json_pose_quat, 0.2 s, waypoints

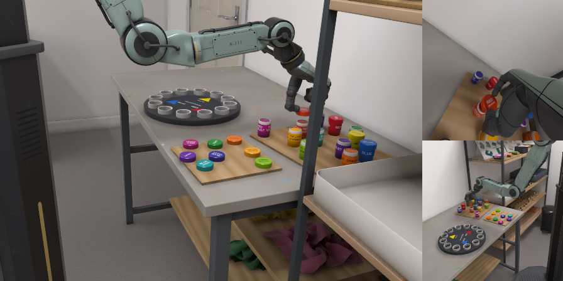R 574 -415 888, 0 0 -100, 75 -66 0, 21, tips 22 28 130, 27 82 131, 8 54 76, -13 52 67. Base. Camera -564 -766 1273, 80 46 -39, 51 -86 3
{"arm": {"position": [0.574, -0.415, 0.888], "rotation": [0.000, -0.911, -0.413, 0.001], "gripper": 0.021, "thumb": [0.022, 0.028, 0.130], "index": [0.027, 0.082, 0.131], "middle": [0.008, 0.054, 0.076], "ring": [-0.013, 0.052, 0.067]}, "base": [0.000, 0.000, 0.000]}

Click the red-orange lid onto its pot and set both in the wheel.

{"arm": {"position": [0.575, -0.416, 0.887], "rotation": [0.000, -0.911, -0.413, 0.000], "gripper": 0.005, "thumb": [0.027, 0.053, 0.118], "index": [0.028, 0.059, 0.120]}, "base": [0.000, 0.000, 0.001]}
